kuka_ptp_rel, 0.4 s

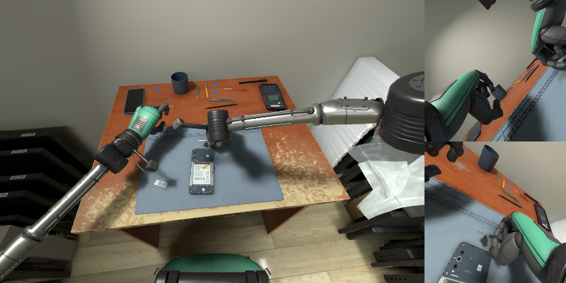R joints 91 22 -110 97 39 -67 99, 523 -1 763, -1 3 -100, 100 -8 -1, 0, tips 18 36 106, 19 54 108, 7 43 68, -10 42 60, -21 40 54. L joints 10 38 -23 105 -14 -3 41, 578 161 825, 73 -24 -63, -54 37 -76, 10, tips 17 -29 107, 18 -65 108, 7 -44 74, -10 -41 65, -21 -40 59. Torso joints 218. Base. Head 0 44. Camera 148 0 1259, 60 0 -80, 0 -100 0

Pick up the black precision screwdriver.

R: PTP_REL {A1 -0.28, A2 -0.06, A3 -0.08, A4 -0.20, A5 -0.29, A6 0.14, A7 0.10}
L: GRIP(10.2)
